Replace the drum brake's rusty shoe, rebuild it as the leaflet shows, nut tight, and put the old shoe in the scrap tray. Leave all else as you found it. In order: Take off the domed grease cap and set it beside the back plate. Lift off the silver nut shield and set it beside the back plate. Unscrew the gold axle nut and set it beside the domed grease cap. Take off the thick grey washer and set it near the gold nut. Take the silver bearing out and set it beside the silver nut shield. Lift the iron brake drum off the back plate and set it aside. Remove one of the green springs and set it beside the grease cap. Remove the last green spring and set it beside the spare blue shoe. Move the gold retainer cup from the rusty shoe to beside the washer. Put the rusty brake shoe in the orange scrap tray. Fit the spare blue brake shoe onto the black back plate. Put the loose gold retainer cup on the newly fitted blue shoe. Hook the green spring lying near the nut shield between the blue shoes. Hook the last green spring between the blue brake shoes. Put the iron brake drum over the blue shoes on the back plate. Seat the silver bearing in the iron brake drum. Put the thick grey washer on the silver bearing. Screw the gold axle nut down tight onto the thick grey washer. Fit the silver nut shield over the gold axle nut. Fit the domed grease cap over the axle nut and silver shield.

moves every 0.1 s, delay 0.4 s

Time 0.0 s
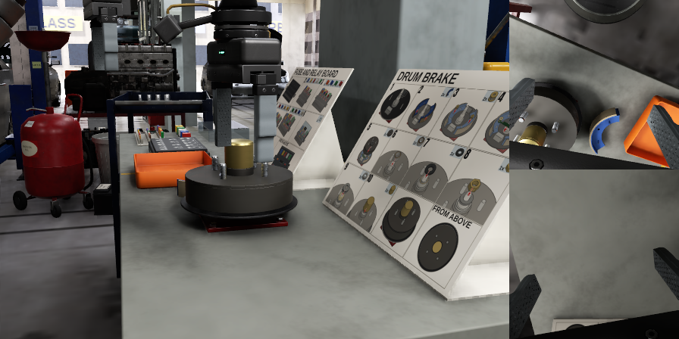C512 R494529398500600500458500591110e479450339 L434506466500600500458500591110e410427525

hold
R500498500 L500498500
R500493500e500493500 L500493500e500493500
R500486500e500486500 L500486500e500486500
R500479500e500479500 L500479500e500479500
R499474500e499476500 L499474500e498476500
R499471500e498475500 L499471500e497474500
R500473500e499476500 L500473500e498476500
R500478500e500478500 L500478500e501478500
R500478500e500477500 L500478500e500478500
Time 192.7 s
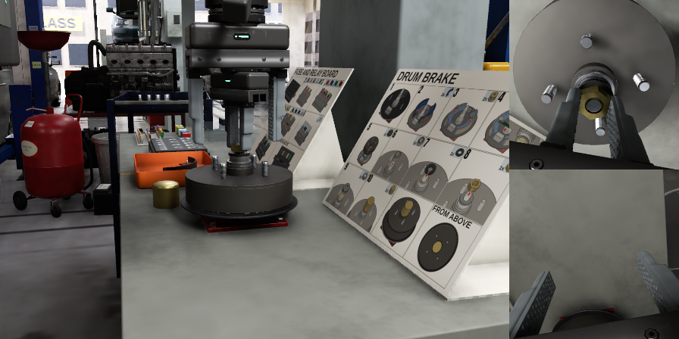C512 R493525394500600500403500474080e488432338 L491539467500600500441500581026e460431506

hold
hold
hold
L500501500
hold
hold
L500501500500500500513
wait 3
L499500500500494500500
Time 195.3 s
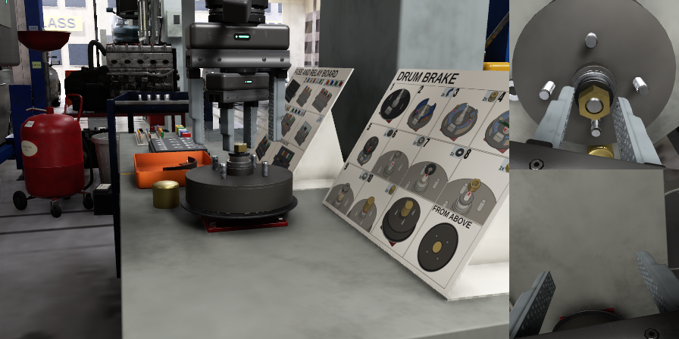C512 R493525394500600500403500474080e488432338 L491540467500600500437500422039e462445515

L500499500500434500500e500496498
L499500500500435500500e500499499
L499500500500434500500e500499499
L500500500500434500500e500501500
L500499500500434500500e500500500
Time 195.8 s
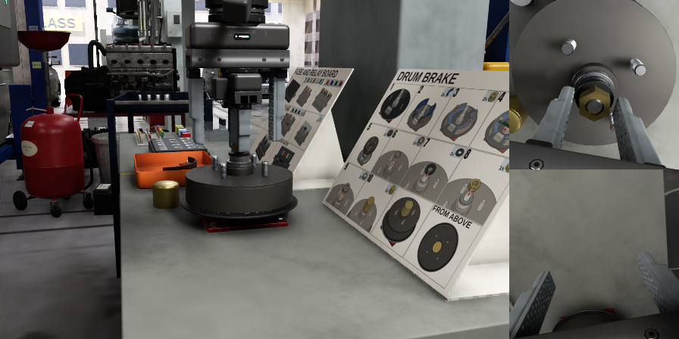C512 R493525394500600500403500474080e488432338 L491540467500600500543500410039e462446515

L500500500500434500500e500500500
L500500500500434500500e500501501
L500500500500433500500e500501500
L500500500500442500500e500501501
L499500500500458500500
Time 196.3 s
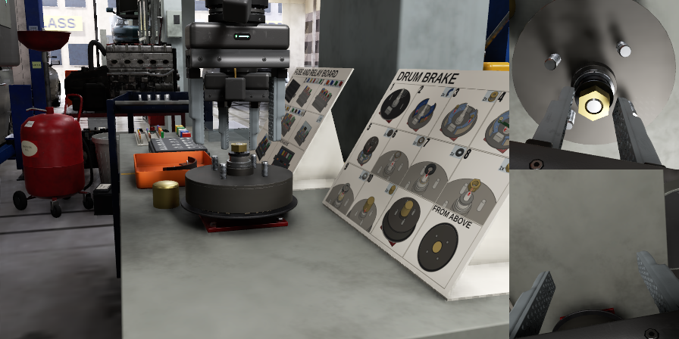C512 R493525394500600500403500474080e488432338 L491540467500600500600500497039e462446515

L500500500500475500461
hold
hold
hold
L499500501500500500500
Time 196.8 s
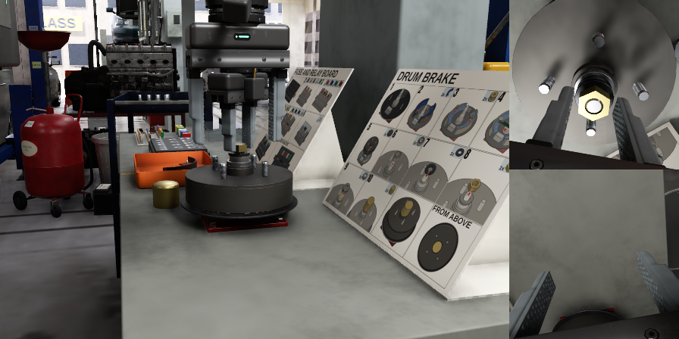C512 R493525394500600500403500474080e488432338 L491540467500600500557500582039e462447515

hold
L499499501500505500500
L499499501500515500500
L499500501500531500500e499489497
L499500501500548500500
L499500501500561500500
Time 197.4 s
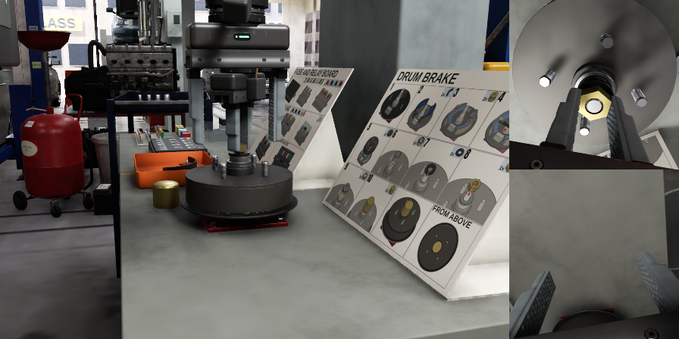C512 R493525394500600500403500474080e488432338 L491540467500600500549500587026e462448516

L499500501500566500500
L499500501500567500500e498482491
L500500501501567500500
L500500501501566500500
L500500501501566500500
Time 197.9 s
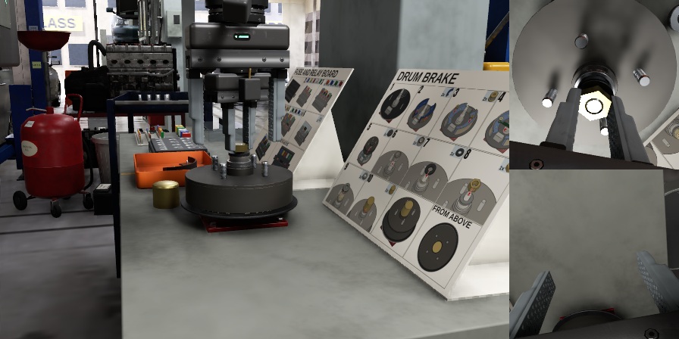C512 R493525394500600500403500474080e488432338 L491540467500600500589500546026e462443514

L500500501501566500500
L500500501501567500500e498490493
L500500501501566500500e500499498
L500500501501566500500
L500500501500566500500e500499499
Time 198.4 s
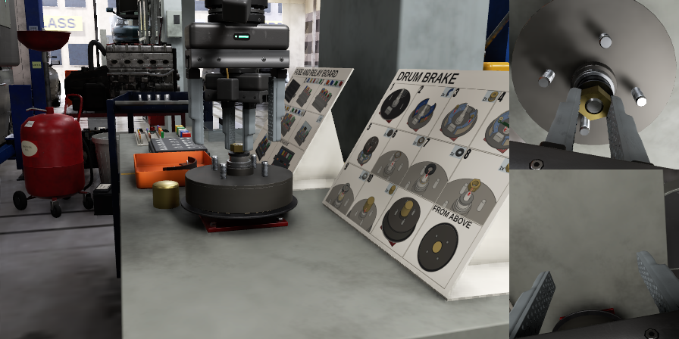C512 R493525394500600500403500474080e488432338 L491540467500600500580500440026e461436510

L500500501500566500500e500501501
L500500500500566500500e500501501
L500500500500566500500e500500500
L500500500500567499500e500500501
L500500500500566499500e500499500
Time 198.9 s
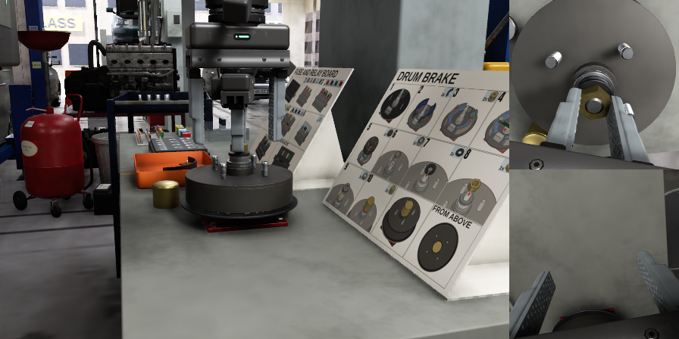C512 R493525394500600500404500474080e488432338 L491540467500600500481500402026e461433508

L500500500500566500500e500500500
L500500500500566500500e500501501
L500500500500567500500e500500499
L500500500500567500500
L500499500500558500500
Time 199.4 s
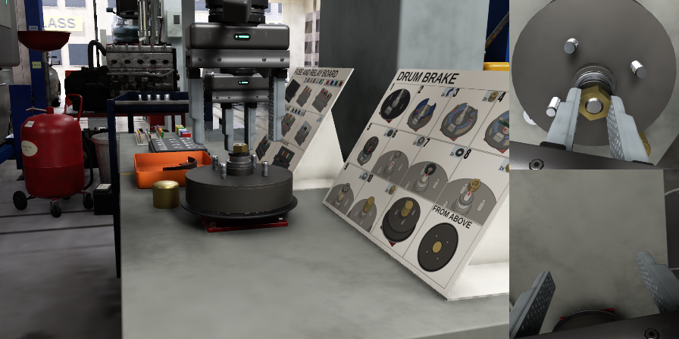C512 R493525394500600500403500474080e488432338 L491540467500600500404500474026e461434508

L499499500500542500500
L499499500500524500500
L499499500500511500500
hold
hold
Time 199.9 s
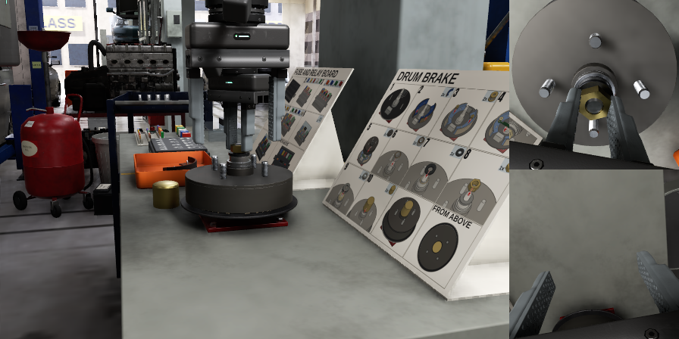C512 R493525394500600500403500474080e488432338 L491540467500600500431500573026e460432507

L499499500500500500513
hold
hold
hold
L500500500500498500500
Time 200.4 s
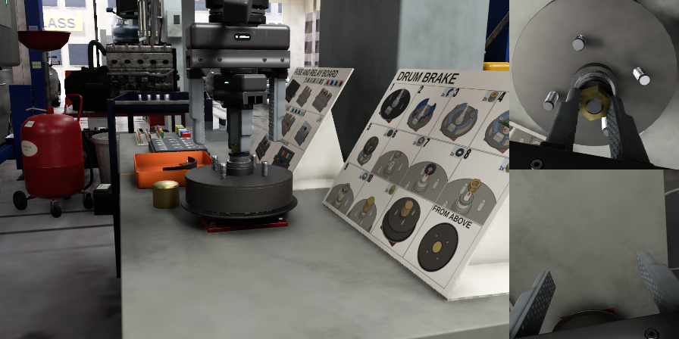C512 R493525394500600500403500474080e488432338 L491540467500600500449500586026e460430505

L501500500500490500500
L500500500500478500500
L500500500500460500500
L500500500500445500500
L500500501500436500500
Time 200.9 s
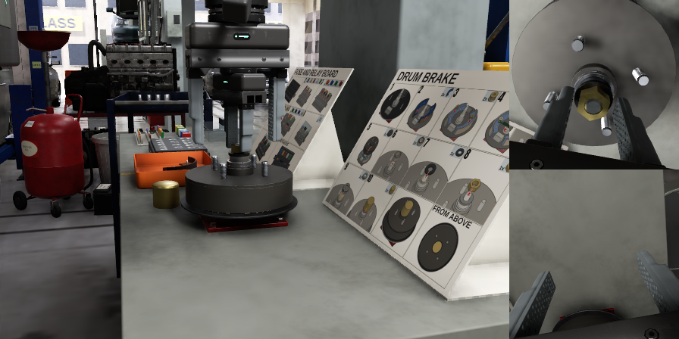C512 R493525394500600500403500474080e488432338 L491540467500600500448500586039e460430505

L500501501500434500500
L500500501500434499500
L500500500500435499500
L499500500500434500500e502515507
L500500500500434500500
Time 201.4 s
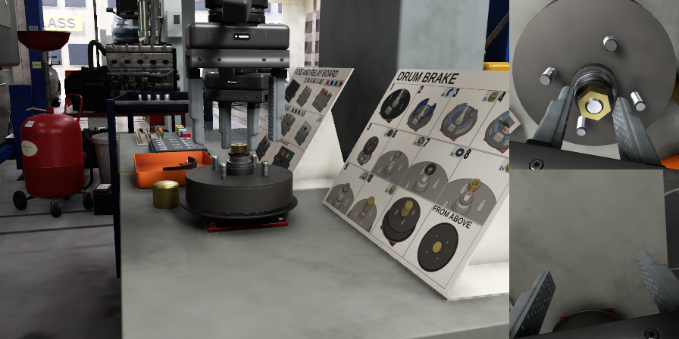C512 R493525394500600500403500474080e488432338 L491540467500600500405500532039e461435509

L500500500500433500500
L500500500500434500500
L500500500500433500500e501507500
L500500500500434500500e500501500
L499500500500434500500e500497497
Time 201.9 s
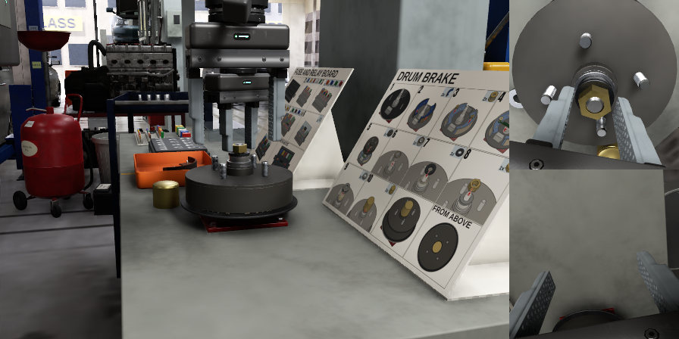C512 R493525394500600500403500474080e488432338 L491540467500600500429500430039e462443514

L499500500500434500500
L500499500500433500500e500499499
L500500501500433500500e500499499
L500500501500434500500e500496497
L499500500500433500500e500499499
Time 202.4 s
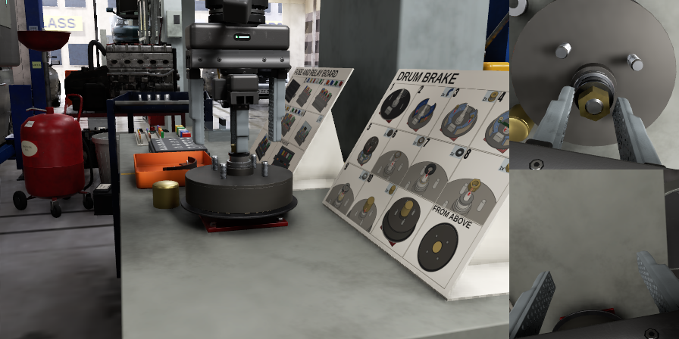C512 R493525394500600500403500474080e488433338 L491540467500600500531500405039e462447515

L500500500500433500500e500501500
L500500500500434500500e500501501
L500500500500434500500e500501502
L499500500500436500500e500498499
L499500500500449500500
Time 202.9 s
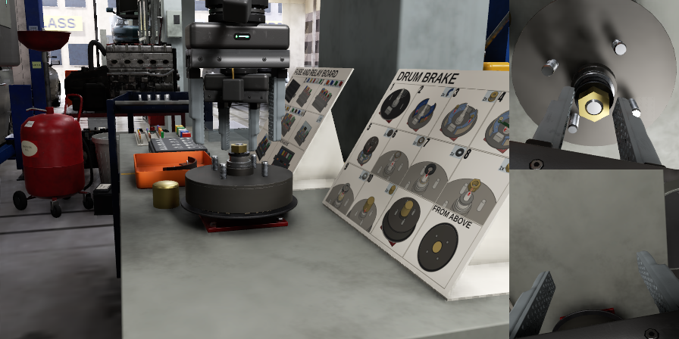C512 R493525394500600500403500474080e488432338 L491540467500600500599500487039e462446515

L500499500500467500461e500500500
L500500500500483500500
hold
hold
L500500500500502500500
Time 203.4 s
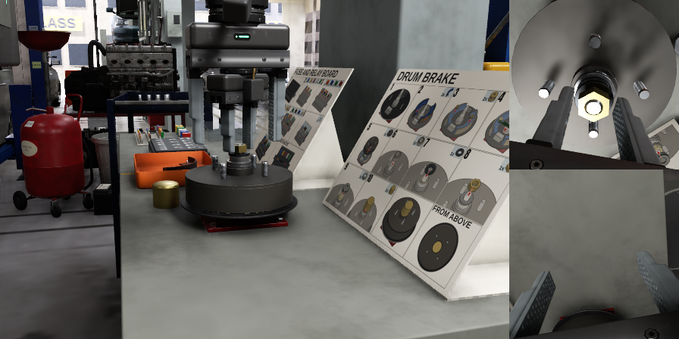C512 R493525394500600500403500474080e488432338 L491540467500600500561500579039e462447515

L500500500500510500500
L500500500500520500500
L500500500500537500500
L500500500500551500500e499487494
L500500500500559500500
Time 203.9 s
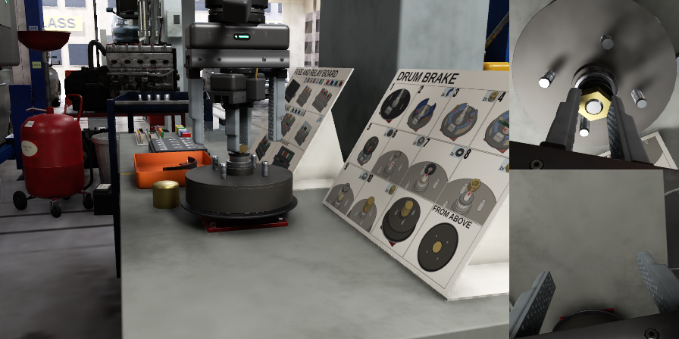C512 R493525394500600500403500474080e488432338 L491540467500600500549500587026e462447515

L500500500500561500500
L500500500500561500500e498484491
L500500500500561500500
L500500500500561500500
L500500500500561500500
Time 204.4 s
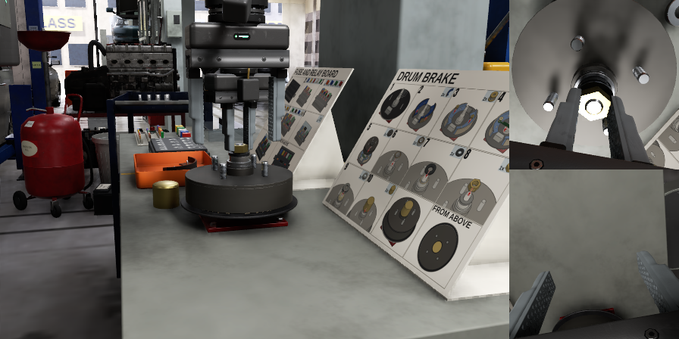C512 R493525394500600500403500474080e488432338 L491540467500600500592500540026e462443513

L499500500500561500500
L499499500500561500500e499494495
L499499500501561500500e500499499
L499499500500561500500e500501503
L499499500500561500500e500499499
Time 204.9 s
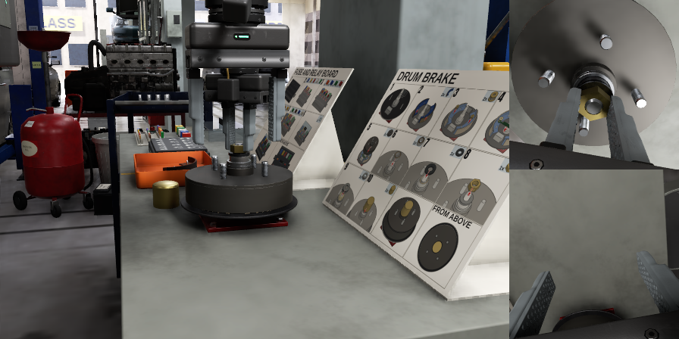C512 R493525394500600500403500474080e488432338 L491540467500600500582500442026e461436510

L499499500501561500500e500500499
L499499500500561500500
L499499501500560500500e500500500
L499499501501560500500e500499499
L499499501500561500500e500501501
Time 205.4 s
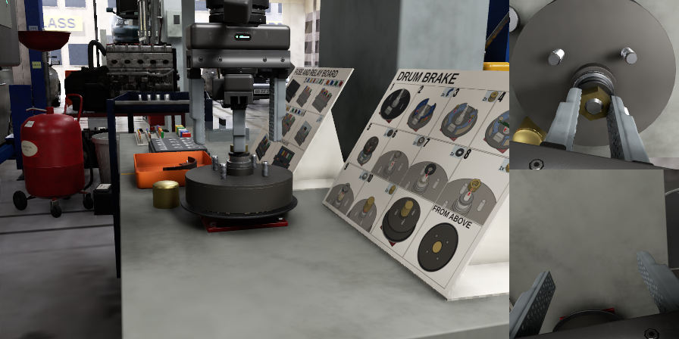C512 R493525394500600500403500474080e488432338 L491540467500600500492500400026e461434509

L499499501500562500500e500500501
L499499501500561500500e500500500
L500499501500561500500e500500501
L500499501500558500500e500499499
L500499501500546500500e500501502
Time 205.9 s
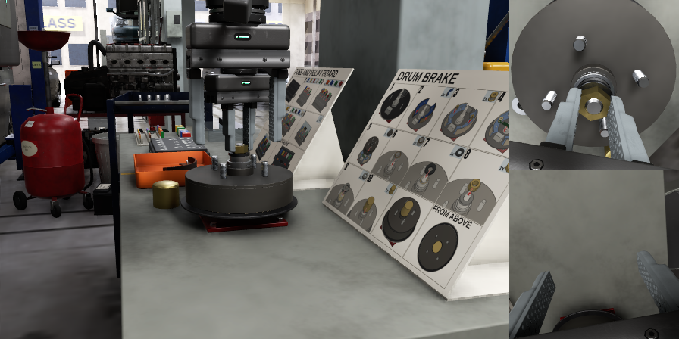C512 R493525394500600500403500474080e488432338 L491540467500600500411500455026e461434509

L500499501500531500500
L500499501500516500500e500502502
L500499500500509499500
hold
hold
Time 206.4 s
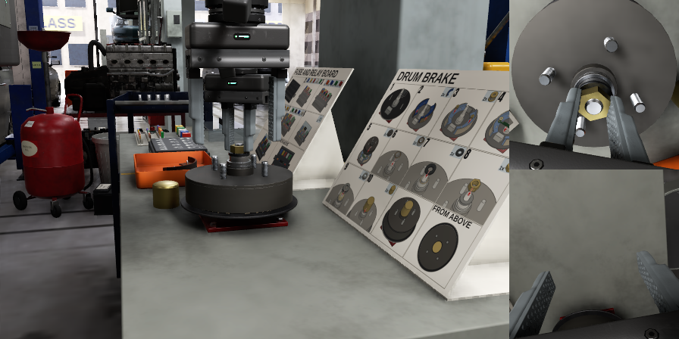C512 R493525394500600500403500474080e488432338 L491540467500600500412500547026e461434508

hold
hold
L499498499
hold
hold
L499498499500502500515
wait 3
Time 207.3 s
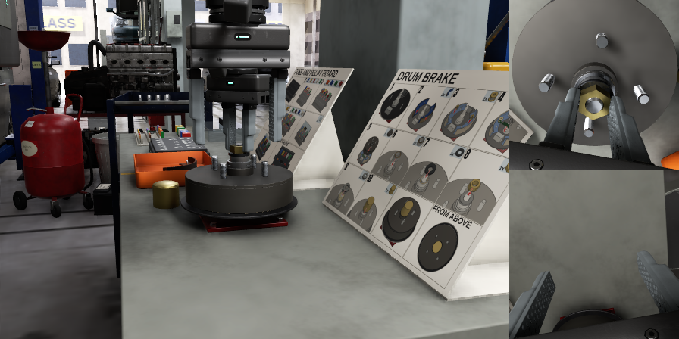C512 R493525394500600500403500474080e488432338 L491540467500600500418500557028e461435509

hold
hold
L500498501500501500510
L500495501
L499487500
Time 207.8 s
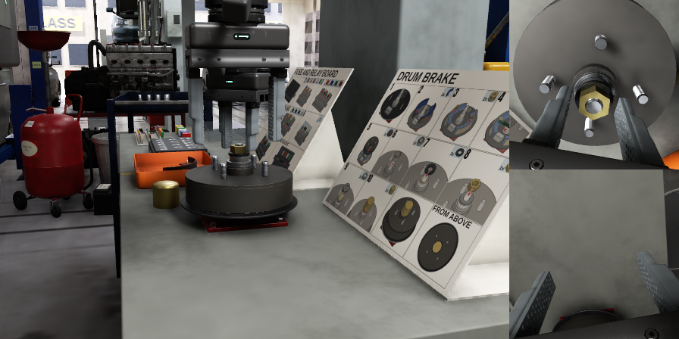C512 R493525394500600500403500474080e488432338 L491540466500600500419500559043e461434509

L499478500500499500500
L500476502500491500500
L502484507500477500500
L503495512500462500500
L504500516499450500500
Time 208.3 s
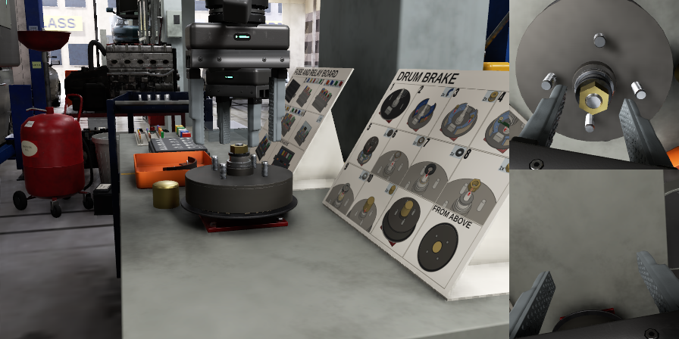C512 R493525394500600500403500474080e488432338 L491537467500600500420500559053e460433509

L505502518499444500500
L504503518500442500500
L504505518500441500500
L504505518500441500500
L504506518500441500500
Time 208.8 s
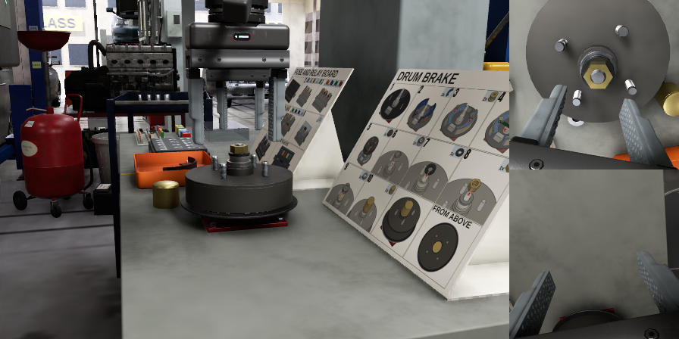C512 R493525394500600500403500474080e488432338 L492531471501600499400501509053e459431515

L504506518500441500500
L505507518500441500500e499514514
L504508517500441500500e499510510
L504509518500441500500e498506510
L504510518500441500500
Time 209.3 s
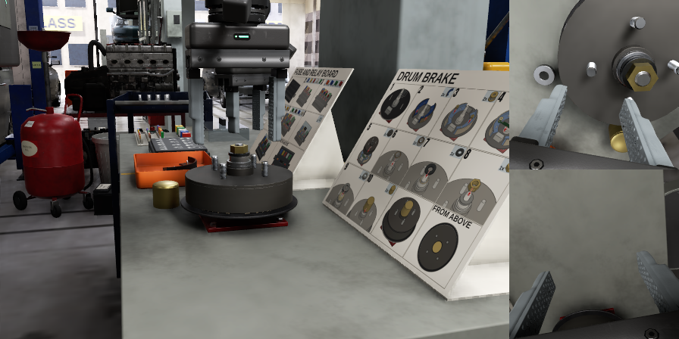C512 R493525394500600500403500474080e488432338 L494534480500600500438500421053e459439524

L505510518500442500500e498509510
L504512518500442500500e498509509
L504515517500441500500
L504517517500441500500e498515510
L505520518500441500500e498517509
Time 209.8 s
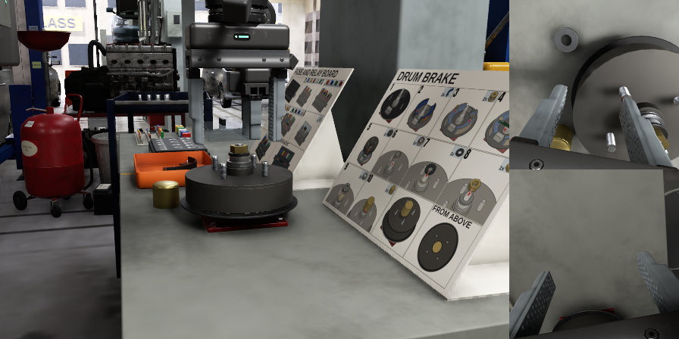C512 R493525394500600500403500474080e488432338 L496538489500600500533500405053e458445530

L505525518500441500500e498523507
L503531516500447500500e499530506
L503535512500460500500
L501534508500475500500
L500529503500488500500
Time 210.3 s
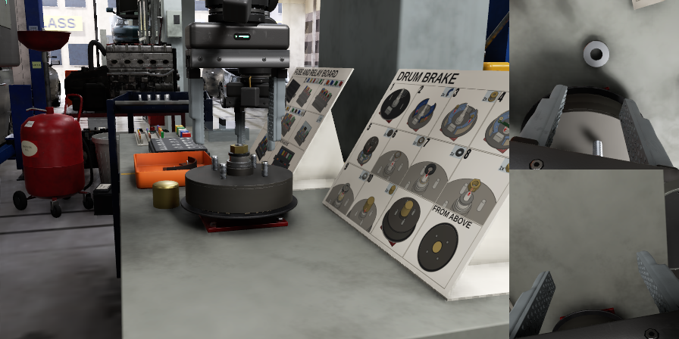C512 R493525394500600500403500474080e488432338 L499546497500600500597500475053e458451535

L501516501
L500508499
L500503500
hold
hold
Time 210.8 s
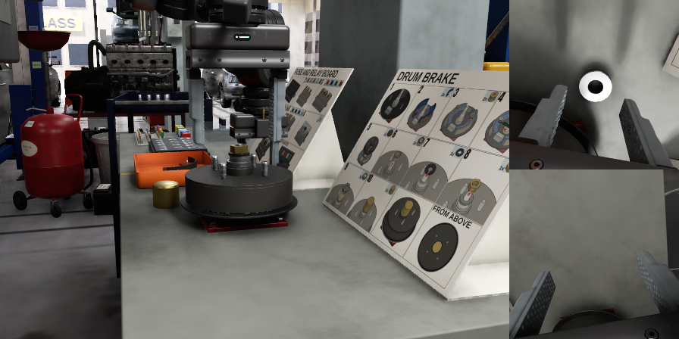C512 R493525394500600500403500474080e488432339 L500561502499600500597501526053e457465536

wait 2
L500502500
L500505500
L499512501501499500500
L499517501
L499517501
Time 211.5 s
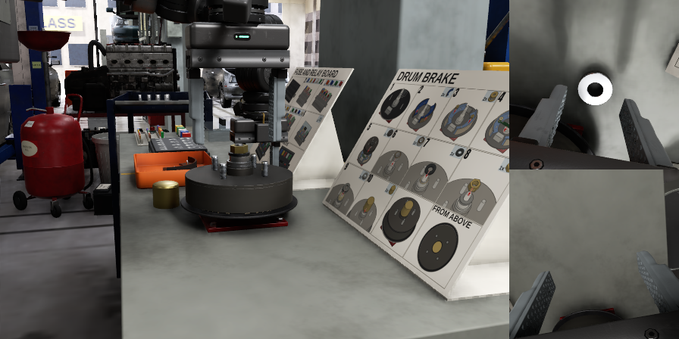C512 R493525394500600500403500474080e488432339 L500563502499600500597501525053e457466536

L500513500500500499500
L501507500
L500504500
hold
hold
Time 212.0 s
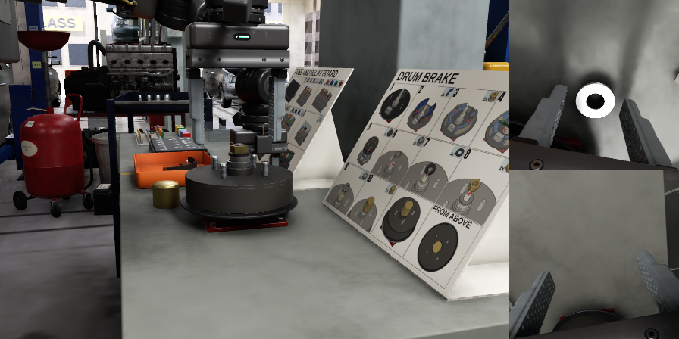C512 R493525394500600500403500474080e488432339 L500569502499600501596500526053e457470534

L500500500500500500460
L500500500500500500460
L500500500500500500460
L500500500500500500460
L500499500500500500462
hold
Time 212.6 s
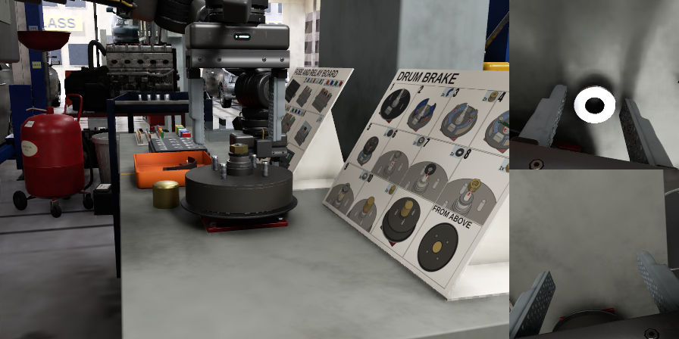C512 R493525394500600500403500474080e488432339 L500571502500600501596500526053e457472534

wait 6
L500501500
hold
hold
hold
L500497500
L500491500
L499475499
L498459497
L497447490e502463505
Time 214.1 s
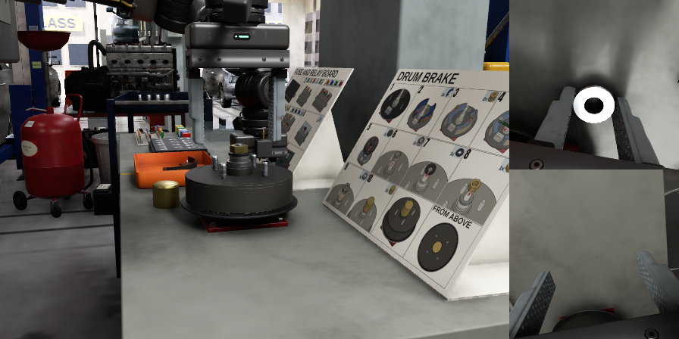C512 R493525394500600500403500474080e488432339 L500571502500600501596500526037e457472534

L496443482e503451495
L492447471e504449487
L491450461e505452477
L487461453e505462472
L487469448e506472467
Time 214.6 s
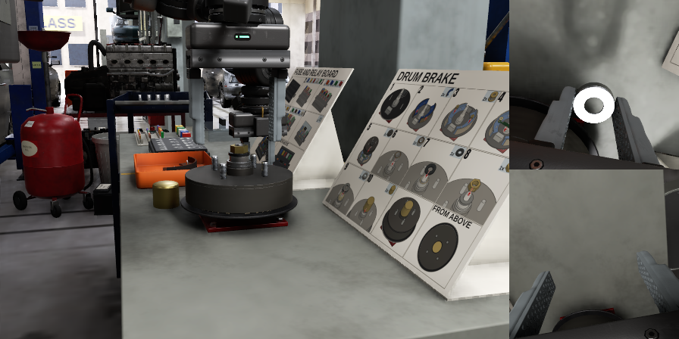C512 R493525394500600500403500474080e488432339 L500557501501600501596499526037e457463537

L486481448
L488490453
L491499466
L495505480
L498506492
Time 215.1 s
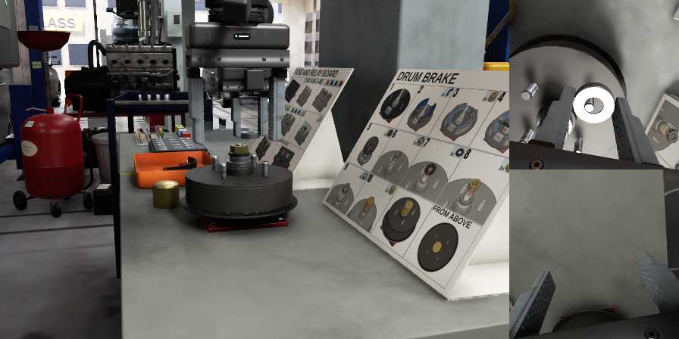C512 R493525394500600500403500474080e488433338 L495535482501600501596499526037e459442526

L499505498
hold
hold
hold
L500502500
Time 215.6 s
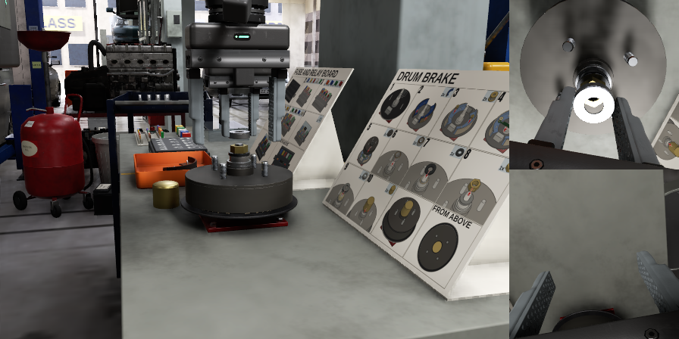C512 R493525394500600500403500474080e488433338 L491534467500600501596500526037e462442515

L500505500499501500500
L500510500
L500513500
L500510500
L500506500
hold
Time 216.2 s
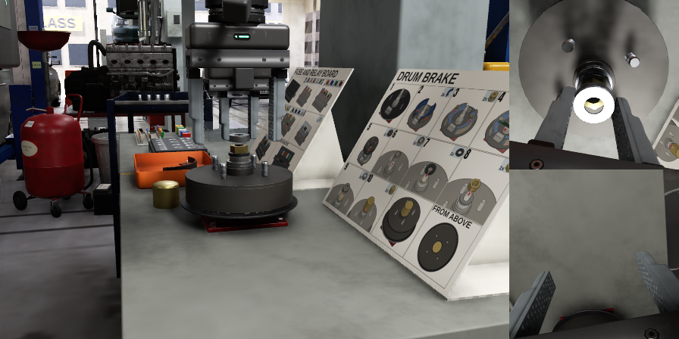C512 R493525394500600500403500474080e488433338 L491536467500600500597500526037e462444516

hold
L500500500500500500515
hold
hold
hold
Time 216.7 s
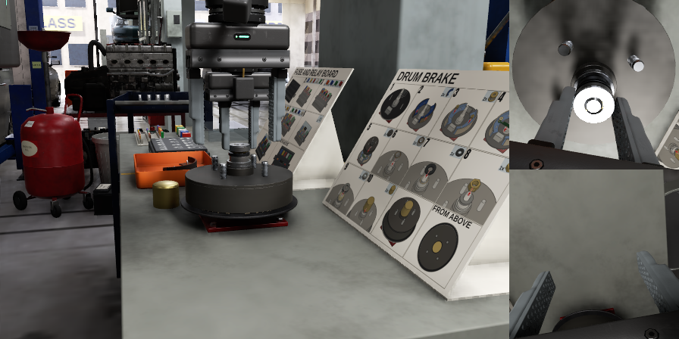C512 R493525394500600500403500474080e488433338 L491540467500600500597500526037e462446516

L500499500500500500516
L499496500
L499492501
L494488503
L486487507
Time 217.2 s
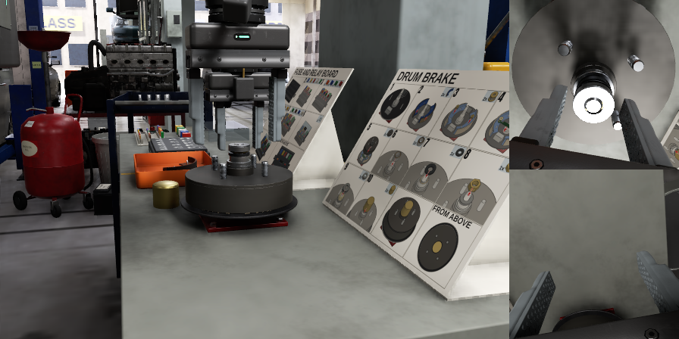C512 R493525394500600500403500474080e488433338 L491540467500600500597500526059e462447516

L470489516e492485526
L456493524e488479534
L446499529e487485535
L444507530e488497535
L446518529e490509534
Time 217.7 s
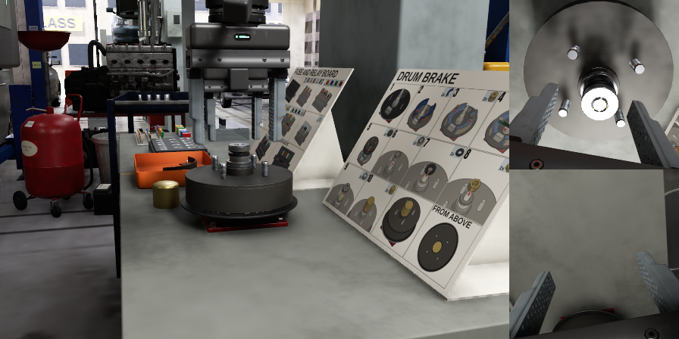C512 R493525394500600500403500474080e488433338 L487535468500600500597500525068e461444518

L452528526
L464538519
L476542512e500543513
L488536506
L495526502
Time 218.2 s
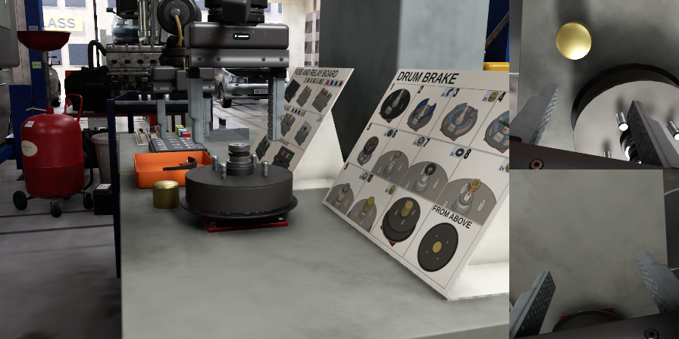C512 R492525394500600500403500474080e488433338 L463538482501600500597499526068e456440534

L500514500
L500507500
L500502500
hold
hold
